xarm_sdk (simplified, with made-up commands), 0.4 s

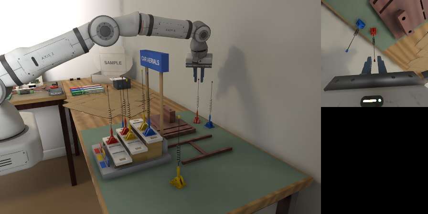R 843 -95 213, 26 26 -93, -71 71 0, 17. Base. Camera 159 -866 431, 50 80 -33, 85 -53 -1
arm.set_servo_cartesian([843.2, -95.0, 213.1, -180.0, 21.6, -135.0])
arm.set_gripper_position(129)
base.move(0.0, 0.0, 0.0)

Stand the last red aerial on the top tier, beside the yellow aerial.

arm.set_servo_cartesian([843.5, -95.0, 210.7, -180.0, 21.5, -135.0])
base.move(-0.1, 0.0, 0.0)
